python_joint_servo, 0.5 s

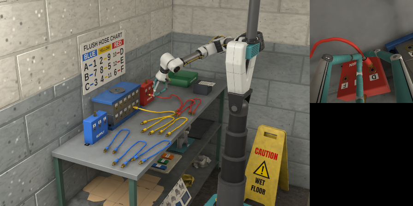R joints 72 42 -97 101 50 -70 31, 665 -199 87, 37 -9 -93, 74 63 23, 3, tips 0 -4 197, 11 7 198, -4 -4 195. Torso joints 499. Base. Camera -649 1847 1027, 50 -78 -38, -84 -54 1
arm.servo_j([1.263, 0.729, -1.700, 1.762, 0.866, -1.222, 0.546])
arm.gripper.move(0.003)
arm.move_thumb(0.000, -0.004, 0.197)
arm.move_index(0.011, 0.007, 0.198)
arm.move_middle(-0.004, -0.004, 0.195)
torso.move(0.499)
base.move(0.000, 0.000, 0.000)

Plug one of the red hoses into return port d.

arm.servo_j([1.270, 0.723, -1.694, 1.742, 0.881, -1.220, 0.528])
arm.gripper.move(0.058)
arm.move_thumb(0.000, 0.027, 0.180)
arm.move_index(-0.034, -0.020, 0.170)
arm.move_middle(0.035, -0.020, 0.171)
